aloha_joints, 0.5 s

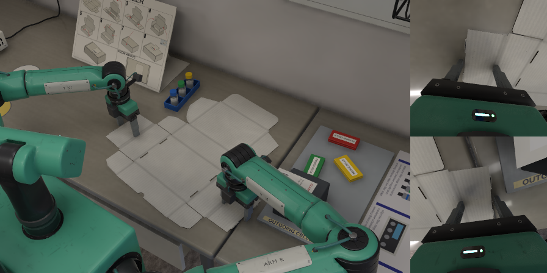R joints 94 43 -100 117 -91 78 -98, 497 -147 15, 1 6 -100, -13 -99 -6, 72. L joints 86 59 -91 105 -91 85 -143, 565 324 14, 0 -5 -100, -14 -99 5, 72. Torso joints 479. Base. Camera -192 -633 1177, 53 45 -72, 60 -80 -5
[1.508, 1.036, -1.585, 1.827, -1.581, 1.476, -2.495, 0.66, 1.638, 0.748, -1.753, 2.050, -1.585, 1.364, -1.710, 0.65, 0.479, 0.000, 0.000, 0.000]

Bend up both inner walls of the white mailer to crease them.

[1.499, 1.050, -1.549, 1.825, -1.503, 1.450, -2.524, 0.65, 1.627, 0.771, -1.715, 2.065, -1.569, 1.313, -1.714, 0.65, 0.479, 0.000, 0.000, 0.000]
